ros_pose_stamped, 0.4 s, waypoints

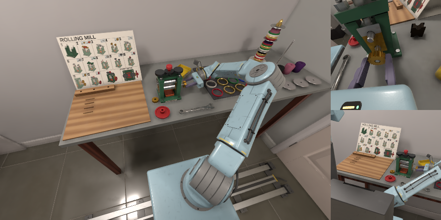R 584 -104 66, 0 97 -25, 100 0 0, 37. Base. Camera 14 166 556, 61 -16 -78, -25 -97 0
pose: {position: {x: 0.5837, y: -0.1040, z: 0.0659}, orientation: {x: -0.560, y: -0.560, z: -0.431, w: 0.432}}
gripper: {position: 0.0373}
base: {forward: 0.0000, left: 0.0000, turn_left: 0.000}

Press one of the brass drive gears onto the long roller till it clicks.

pose: {position: {x: 0.5838, y: -0.0793, z: 0.0659}, orientation: {x: -0.560, y: -0.560, z: -0.431, w: 0.433}}
gripper: {position: 0.0000}
base: {forward: 0.0000, left: -0.0001, turn_left: 0.000}
